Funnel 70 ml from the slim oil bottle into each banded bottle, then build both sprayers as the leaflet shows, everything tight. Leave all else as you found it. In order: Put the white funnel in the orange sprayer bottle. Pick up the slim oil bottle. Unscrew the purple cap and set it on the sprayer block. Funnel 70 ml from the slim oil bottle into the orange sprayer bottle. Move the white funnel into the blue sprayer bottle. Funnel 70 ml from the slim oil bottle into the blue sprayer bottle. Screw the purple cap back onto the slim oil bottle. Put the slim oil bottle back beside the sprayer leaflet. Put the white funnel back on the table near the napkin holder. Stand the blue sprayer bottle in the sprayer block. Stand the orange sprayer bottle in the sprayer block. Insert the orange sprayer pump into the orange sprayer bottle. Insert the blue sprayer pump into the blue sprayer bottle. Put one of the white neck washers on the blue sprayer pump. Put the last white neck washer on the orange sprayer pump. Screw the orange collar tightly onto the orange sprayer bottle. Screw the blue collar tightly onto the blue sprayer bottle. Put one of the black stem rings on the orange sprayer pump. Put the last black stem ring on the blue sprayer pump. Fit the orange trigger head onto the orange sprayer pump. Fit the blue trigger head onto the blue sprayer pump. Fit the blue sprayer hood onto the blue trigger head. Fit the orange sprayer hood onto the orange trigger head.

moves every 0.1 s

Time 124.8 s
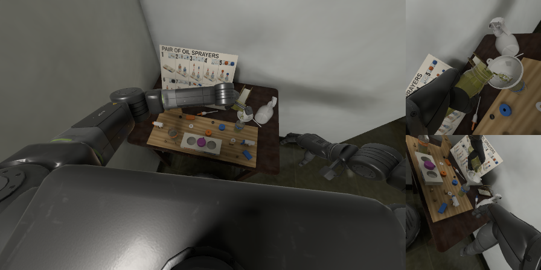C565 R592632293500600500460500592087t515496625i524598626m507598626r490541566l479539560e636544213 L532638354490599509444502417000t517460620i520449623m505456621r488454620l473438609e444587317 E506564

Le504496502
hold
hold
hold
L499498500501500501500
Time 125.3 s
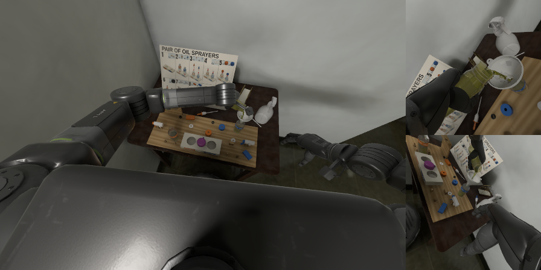C565 R592633293500600500460500592087t515496625i524598626m507598626r490541566l479539560e636544213 L532638354488599510444502417000t517460620i520449623m505456621r488454620l473438609e445587317 E506564

hold
hold
hold
L499498499500500501500
hold
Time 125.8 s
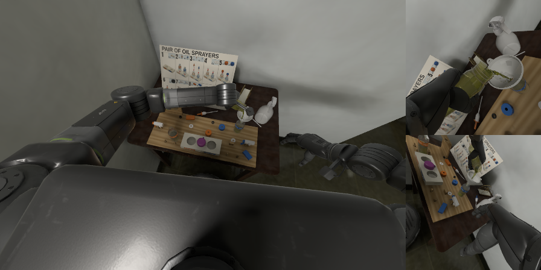C565 R592633293500600500460500592087t515496625i524598626m507598626r490541566l479539560e636544213 L532638354487599511444502417000t517460620i520449623m505456621r488454620l473438609e445586317 E506564

hold
L499499500501500500500
L499499500501500501500
L499499500
L499498500
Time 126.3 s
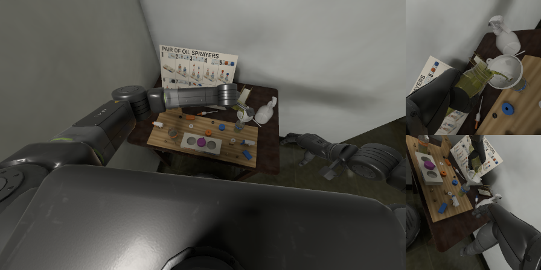C565 R592633293500600500460500592087t515496625i524598626m507598626r490541566l479539560e636544213 L532638354486598512444502417000t517460620i520449623m505456621r488454620l473438609e446586317 E506564

hold
L499498500501500501500
L499499500501500500500
L499501500499500498500
L499503499496500494500
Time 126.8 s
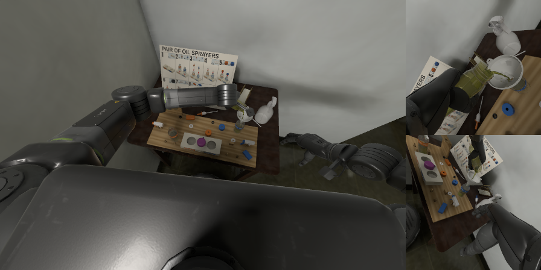C565 R592633293500600500460500592087t515496625i524598626m507598626r490541566l479539560e636544214 L532638354487598511444502417000t517460620i520449623m505456621r488454620l473438609e446586317 E506564

L500504499494500491500
L501505499493500489500
L501505499493500489500
L500504499494500491500
L500502499
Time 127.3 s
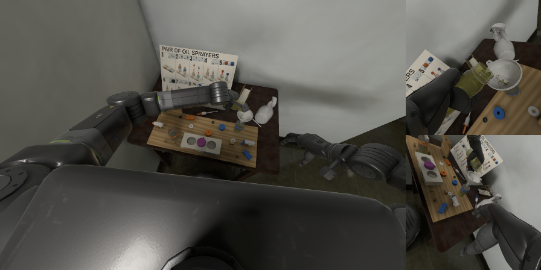C565 R592633293500600500460500592087t515496625i524598626m507598626r490541566l479539560e636544213 L534641353503600501444502417000t517460620i520449623m505456621r488454620l473438609e441590315 E506564

L499500500499500497500
L500500499500500499500
hold
hold
hold
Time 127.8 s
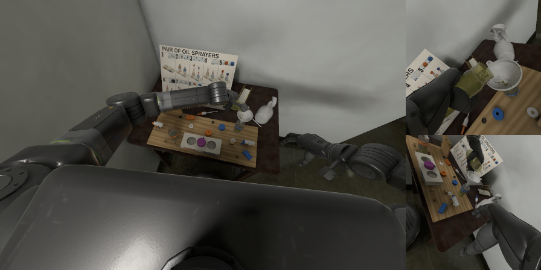C565 R592633293500600500460500592087t515496625i524598626m507598626r490541566l479539560e636544213 L534641353504600500444502417000t517460620i520449623m505456621r488454620l473438609e440590315 E506564

hold
hold
hold
hold
hold
